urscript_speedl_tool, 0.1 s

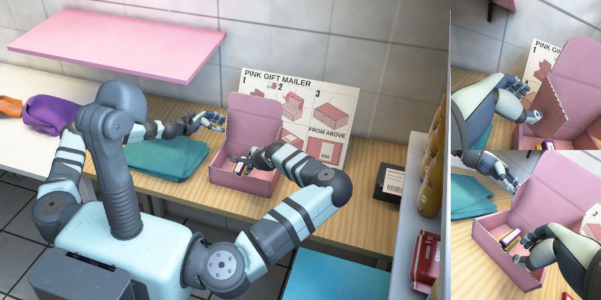R 46 1002 1072, -32 93 16, 19 -11 98, 24, tips 13 21 104, 17 58 105, 4 58 105, -11 58 102. L -38 959 1247, 93 37 -3, -3 -1 -100, 46, tips 12 -9 105, 18 -68 105, 4 -67 105, -10 -68 102. Base. Camera 1920, -2 65 76, 100 3 0

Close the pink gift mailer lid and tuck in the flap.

speedl(in_tool([-0.019, 0.011, -0.012, -0.21, -0.47, -0.50]), a=5) # right
rq_move(178) # right
set_thumb([0.000, 0.000, 0.000]) # right
set_index([0.000, 0.000, 0.000]) # right
set_middle([0.000, 0.000, 0.000]) # right
set_ring([0.000, 0.000, 0.000]) # right
speedl(in_tool([0.010, -0.121, -0.016, 0.65, -0.13, 0.11]), a=5) # left
rq_move(76) # left
set_thumb([-0.003, 0.025, 0.000]) # left
set_index([0.000, -0.025, 0.000]) # left
set_middle([0.000, -0.021, 0.000]) # left
set_ring([0.000, -0.020, 0.000]) # left
set_base([0.000, 0.000, 0.00])
